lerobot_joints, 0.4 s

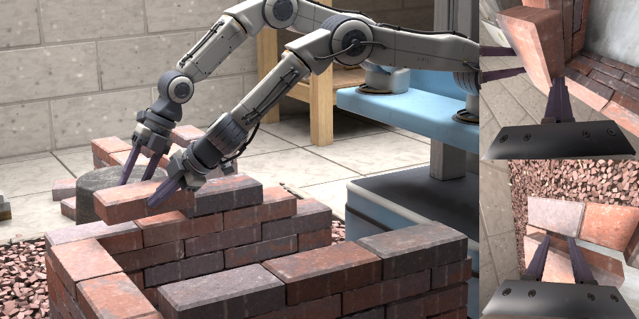R joints -1 61 68 -2 22 -89, 954 -175 342, 50 0 -87, -87 -3 -50, 36. L joints -9 68 62 74 33 -38, 944 -51 346, 45 -60 -66, -2 73 -68, 0. Torso joints 174. Camera 1441 1455 891, -40 -87 -28, -90 43 -4
{"right_j1.pos": -1.1, "right_j2.pos": 60.8, "right_j3.pos": 67.5, "right_j4.pos": -2.1, "right_j5.pos": 22.1, "right_j6.pos": -88.5, "right_grip.pos": 45, "left_j1.pos": -9.2, "left_j2.pos": 68.0, "left_j3.pos": 62.4, "left_j4.pos": 73.7, "left_j5.pos": 32.9, "left_j6.pos": -38.4, "left_grip.pos": 0, "t1.pos": 173.7}

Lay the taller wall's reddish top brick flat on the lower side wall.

{"right_j1.pos": 4.3, "right_j2.pos": 62.7, "right_j3.pos": 66.2, "right_j4.pos": 5.5, "right_j5.pos": 21.1, "right_j6.pos": -99.6, "right_grip.pos": 44, "left_j1.pos": -15.9, "left_j2.pos": 73.0, "left_j3.pos": 53.9, "left_j4.pos": 73.5, "left_j5.pos": 31.0, "left_j6.pos": -32.6, "left_grip.pos": 2, "t1.pos": 174.4}
